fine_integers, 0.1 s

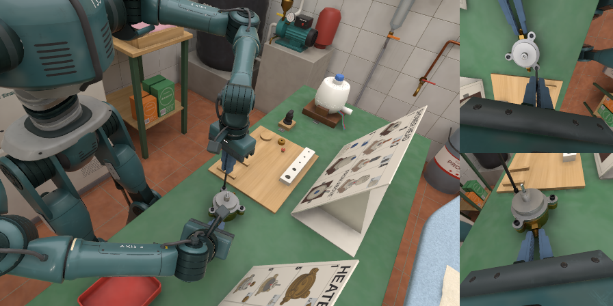R 495 -10 18, -10 79 -60, 99 13 0, 11. L 458 90 129, 0 1 -100, -96 27 0, 4. Base. Camera 640 -383 652, -26 68 -68, 88 46 12
49538,-957,1792,-15400,-17512,-7666,1121,45791,9044,12910,-18912,24979,73,438,0,0,0

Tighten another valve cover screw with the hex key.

49527,-972,1797,-15396,-17533,-7668,0,45857,9092,12910,-11684,29000,0,0,0,-3,0
